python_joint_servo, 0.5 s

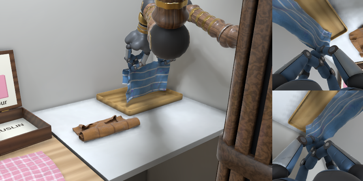R joints 8 -1 1 109 3 -87 -8, 619 -305 194, 36 0 -93, 93 1 36, 0, tips 0 -8 177, -25 0 112, 0 12 178, 16 0 148. L joints -54 15 18 90 -17 -86 34, 619 -117 196, 37 0 -93, -93 -1 -37, 0, tips 0 7 176, -25 0 113, 0 -10 178, 16 0 148. Torso joints 622. Camera -353 691 516, 72 -62 -32, -64 -77 3
right.servo_j([0.132, -0.022, 0.010, 1.904, 0.050, -1.510, -0.145])
right.gripper.move(0.000)
right.move_thumb(0.000, -0.008, 0.177)
right.move_index(-0.025, 0.000, 0.112)
right.move_middle(0.000, 0.012, 0.178)
right.move_ring(0.016, 0.000, 0.148)
left.servo_j([-0.949, 0.258, 0.323, 1.577, -0.297, -1.506, 0.602])
left.gripper.move(0.000)
left.move_thumb(0.000, 0.007, 0.176)
left.move_index(-0.025, 0.000, 0.113)
left.move_middle(0.000, -0.010, 0.178)
left.move_ring(0.016, 0.000, 0.148)
torso.move(0.622)

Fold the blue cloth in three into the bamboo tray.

right.servo_j([0.125, 0.077, 0.006, 1.703, 0.051, -1.345, -0.141])
right.move_thumb(0.000, -0.004, 0.175)
right.move_index(-0.026, 0.000, 0.113)
right.move_middle(0.000, 0.004, 0.174)
right.move_ring(0.019, 0.000, 0.145)
left.servo_j([-0.873, 0.354, 0.328, 1.356, -0.338, -1.323, 0.582])
left.move_thumb(0.000, 0.004, 0.174)
left.move_index(-0.026, 0.000, 0.114)
left.move_middle(0.000, -0.003, 0.175)
left.move_ring(0.020, 0.000, 0.144)
